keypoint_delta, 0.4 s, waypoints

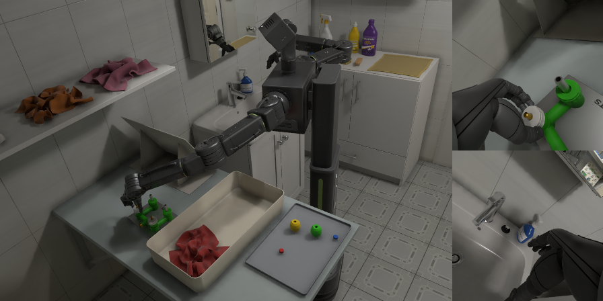R 185 831 2046, 0 100 0, -67 0 74, 81, tips 13 -10 103, 18 89 104, 3 90 105, -11 90 102, -24 88 86. L -470 973 1111, 1 100 0, 66 -1 -75, 32, tips 14 -16 105, 20 -60 105, 5 -60 105, -8 -35 47, -18 -35 43. Base. Camera 1038, -6 55 83, 99 11 0

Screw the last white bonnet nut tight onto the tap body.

R500500500t500500500 L500500499524500536476500465t501503500i500495500m500495500r500500500l501501501 B500500500
